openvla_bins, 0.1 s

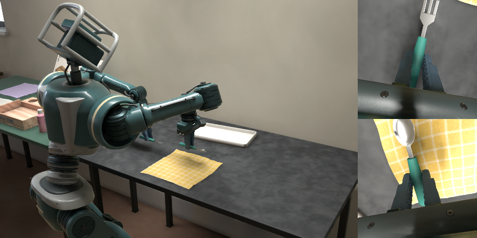R 46 115 1738, 4 92 38, -62 32 -72, 17. L -141 84 1850, 20 94 26, -60 33 -73, 16. Base. Camera 1620, -3 -92 -38

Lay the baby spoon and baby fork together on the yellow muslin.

128 128 128 128 128 128 29 128 128 128 128 128 128 29 128 128 128
